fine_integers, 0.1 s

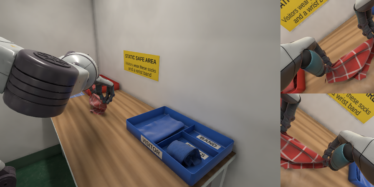R 626 -91 108, 0 0 -100, 100 7 0, 0, tips 22 49 153, 32 64 154, 7 62 154. L 628 98 110, 0 0 -100, -100 10 0, 0, tips 21 -48 154, 30 -65 155, 5 -58 154. Base. Camera 294 -886 477, 56 75 -36, 80 -59 1
62647,-9145,10751,-21380,-22953,-8,0,2161,4928,15274,3231,6369,15361,670,6162,15449,62835,9837,10982,21083,-23227,-18,0,2091,-4799,15353,3019,-6505,15544,539,-5849,15371,0,0,0

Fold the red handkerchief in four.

64725,-9155,9255,-21393,-22973,-104,0,2481,7886,13953,2905,4717,14558,706,5054,14844,64912,9814,9493,21114,-23250,58,0,2551,-8115,13916,2845,-4136,14459,652,-5045,14873,-2,-23,-1
